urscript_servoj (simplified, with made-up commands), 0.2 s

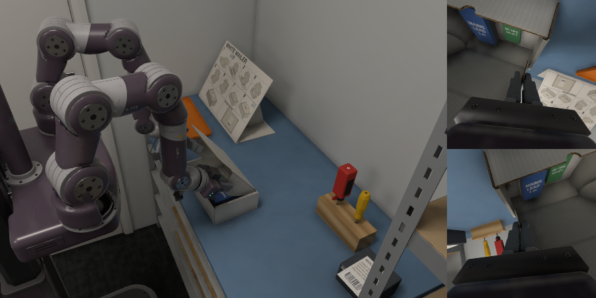R joints -12 16 68 98 2 -53 13, 459 -109 145, 77 14 -62, -4 98 18, 7. L joints -12 19 64 100 1 -53 13, 461 104 142, 76 -15 -63, 5 98 -18, 10. Torso joints 857. Base. Camera 60 -840 956, 36 69 -63, 89 -46 1
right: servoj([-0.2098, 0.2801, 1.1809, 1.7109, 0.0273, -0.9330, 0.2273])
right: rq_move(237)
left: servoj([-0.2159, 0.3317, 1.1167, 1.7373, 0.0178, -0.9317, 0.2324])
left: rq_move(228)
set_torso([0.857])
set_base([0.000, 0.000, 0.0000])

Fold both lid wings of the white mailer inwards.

right: servoj([-0.2107, 0.4453, 1.3468, 1.5460, 0.0118, -1.3023, 0.2125])
right: rq_move(240)
left: servoj([-0.2174, 0.4938, 1.2809, 1.5800, 0.0046, -1.3072, 0.2130])
left: rq_move(237)
set_base([0.000, 0.000, -0.0001])
